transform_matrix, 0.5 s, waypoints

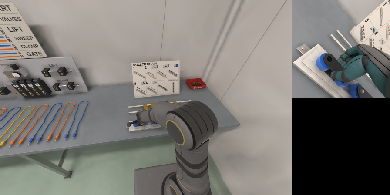R 450 132 49, 0 0 -100, 100 1 0, 24, tips 14 20 105, 18 57 105, 3 57 106. Base. Head -8 43. Camera 21 148 670, 72 -10 -68, -14 -99 0
matrix: -0.013 1.000 0.005 0.450 1.000 0.013 0.000 0.132 0.000 0.005 -1.000 0.049; gripper: 0.024; thumb: 0.014 0.020 0.105; index: 0.018 0.057 0.105; middle: 0.003 0.057 0.106
base: 0.000 0.000 0.000
head: -0.138 0.752

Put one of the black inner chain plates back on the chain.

matrix: -0.014 1.000 0.005 0.449 1.000 0.014 -0.001 0.132 -0.001 0.005 -1.000 0.047; gripper: 0.010; thumb: 0.015 0.032 0.102; index: 0.017 0.050 0.103; middle: 0.003 0.052 0.103
